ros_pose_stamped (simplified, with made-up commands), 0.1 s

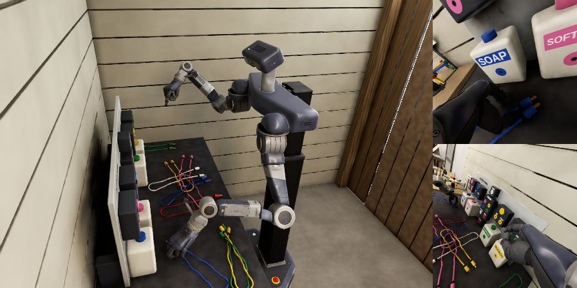R 407 -429 332, 12 32 -94, 76 58 30, 0, tips 33 78 94, 29 110 121, 6 41 64, -10 38 59, -22 37 54. L 500 339 16, 14 -13 -98, -86 -52 -5, 25, tips 15 -28 124, 24 -68 125, 6 -67 125, -10 -40 66, -21 -39 60. Base. Camera 567 1184 1014, -22 -83 -51, -97 24 2
right_pose: {position: {x: 0.4068, y: -0.4286, z: 0.3321}, orientation: {x: -0.426, y: -0.887, z: -0.175, w: 0.017}}
right_gripper: {position: 0.0000}
right_thumb: {thumb_x: 0.0326, thumb_y: 0.0783, thumb_z: 0.0943}
right_index: {index_x: 0.0291, index_y: 0.1097, index_z: 0.1214}
right_middle: {middle_x: 0.0057, middle_y: 0.0406, middle_z: 0.0637}
right_ring: {ring_x: -0.0098, ring_y: 0.0379, ring_z: 0.0587}
right_little: {little_x: -0.0221, little_y: 0.0373, little_z: 0.0543}
left_pose: {position: {x: 0.5002, y: 0.3393, z: 0.0157}, orientation: {x: 0.866, y: -0.492, z: 0.092, w: 0.021}}
left_gripper: {position: 0.0249}
left_thumb: {thumb_x: 0.0149, thumb_y: -0.0277, thumb_z: 0.1241}
left_index: {index_x: 0.0240, index_y: -0.0677, index_z: 0.1254}
left_middle: {middle_x: 0.0062, middle_y: -0.0675, middle_z: 0.1253}
left_ring: {ring_x: -0.0098, ring_y: -0.0405, ring_z: 0.0661}
left_little: {little_x: -0.0214, little_y: -0.0392, little_z: 0.0595}
base: {forward: 0.0000, left: 0.0000, turn_left: 0.000}

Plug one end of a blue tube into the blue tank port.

right_pose: {position: {x: 0.4068, y: -0.4284, z: 0.3325}, orientation: {x: -0.426, y: -0.887, z: -0.175, w: 0.017}}
right_thumb: {thumb_x: 0.0325, thumb_y: 0.0786, thumb_z: 0.0949}
right_middle: {middle_x: 0.0057, middle_y: 0.0406, middle_z: 0.0636}
right_little: {little_x: -0.0220, little_y: 0.0373, little_z: 0.0542}
left_pose: {position: {x: 0.4986, y: 0.3367, z: 0.0152}, orientation: {x: 0.866, y: -0.492, z: 0.092, w: 0.021}}
left_gripper: {position: 0.0372}
left_thumb: {thumb_x: 0.0156, thumb_y: -0.0192, thumb_z: 0.1250}
left_index: {index_x: 0.0239, index_y: -0.0707, index_z: 0.1255}
left_middle: {middle_x: 0.0062, middle_y: -0.0709, middle_z: 0.1255}
left_ring: {ring_x: -0.0098, ring_y: -0.0405, ring_z: 0.0656}
left_little: {little_x: -0.0208, little_y: -0.0391, little_z: 0.0590}
base: {forward: 0.0001, left: -0.0001, turn_left: 0.000}
